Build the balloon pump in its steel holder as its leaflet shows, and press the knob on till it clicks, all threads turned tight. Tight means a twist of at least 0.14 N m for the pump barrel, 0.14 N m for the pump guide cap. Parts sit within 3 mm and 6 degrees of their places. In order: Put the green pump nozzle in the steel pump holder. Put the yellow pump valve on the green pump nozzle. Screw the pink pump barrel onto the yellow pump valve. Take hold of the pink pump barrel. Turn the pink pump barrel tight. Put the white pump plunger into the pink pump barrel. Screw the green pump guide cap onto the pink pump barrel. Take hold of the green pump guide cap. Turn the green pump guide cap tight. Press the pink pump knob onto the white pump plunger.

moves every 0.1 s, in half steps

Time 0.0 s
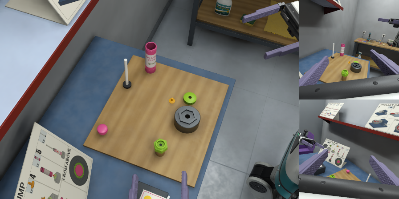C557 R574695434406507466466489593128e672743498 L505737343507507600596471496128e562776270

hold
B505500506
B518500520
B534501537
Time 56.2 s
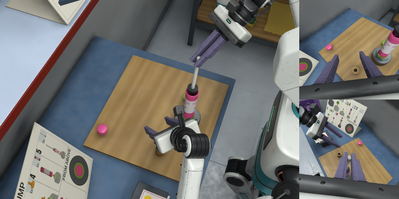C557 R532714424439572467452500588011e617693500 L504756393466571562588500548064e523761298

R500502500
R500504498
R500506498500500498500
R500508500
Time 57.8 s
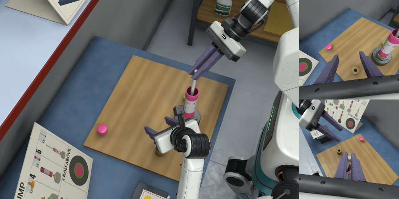C557 R531732424439572467452500588011e617699503 L504756393466571562588500548064e523761298

R500572502e504524511
R500560502e506518509
R500546500e504512507
R500532500500500500500
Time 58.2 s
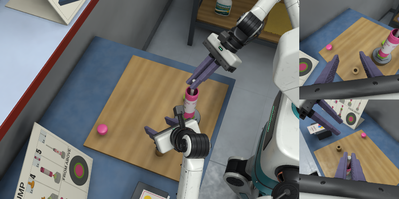C557 R531745424439572467452500588011e618704505 L504756393466571562588500548064e523761298

R500520500
R500510500
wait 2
R500500500500500500521
hold
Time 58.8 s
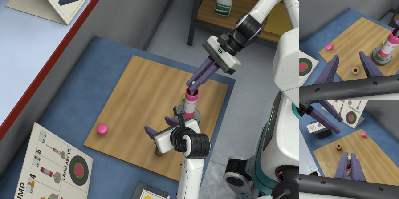C557 R531746424439572467452500588011e618704506 L504756393466571562588500548064e523761298

hold
hold
hold
hold
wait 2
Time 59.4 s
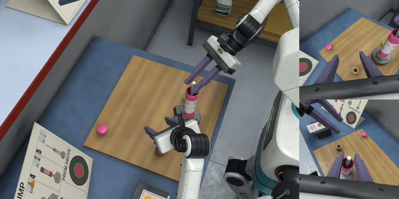C557 R531746424439572467452500588032e618705506 L504756393466571562588500548064e523761298

R512480508503498495500
R523462514506498489500
R532454518507496486500
R535466520509496486500
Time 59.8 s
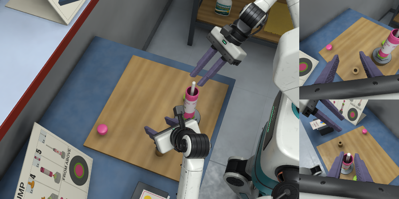C557 R537739427446578469450500587032e620702505 L504756393466571562588500548064e523761298

R532498526509496486500
R529534531509496484540
R530568539511496482540
R533588542514494479540
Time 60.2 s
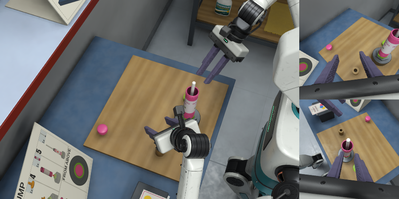C557 R544748434457587474447500585038e622704506 L504756393466571562588500548064e523761298

R525596546516494476540e497520507
R513598544516494476527e484518503
R498598543516494476500e467514496
R486598542518494476500
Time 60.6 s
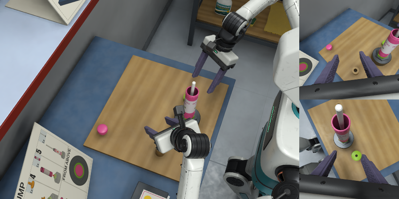C557 R546770444475595482443501582076e619709507 L504756393466571562588500548064e523761298

R475596538518494478500
R470594533518494478500
R473594528518494478500
R482590522516494480500e433516473
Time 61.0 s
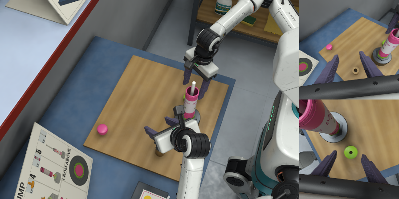C557 R540791451494600494439501579076e603713503 L504756393466571562588500548064e523761298

R491574514513496485500
R497552507509498492500
R500526502505498497500
hold
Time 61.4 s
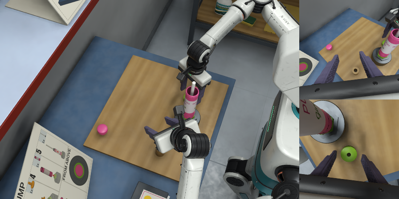C557 R540801452500600500437500578076e595715499 L504756393466571562588500548064e523761298

R500500500
hold
R500502500
R500512500
R500524498
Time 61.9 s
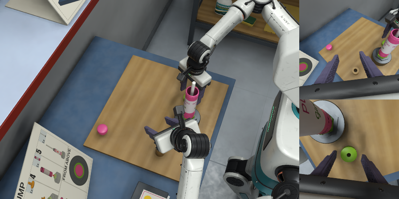C557 R540802452500600500437500578076e595716499 L504756393466571562588500548064e523761298

R500526498
R500522498
R500512500
hold
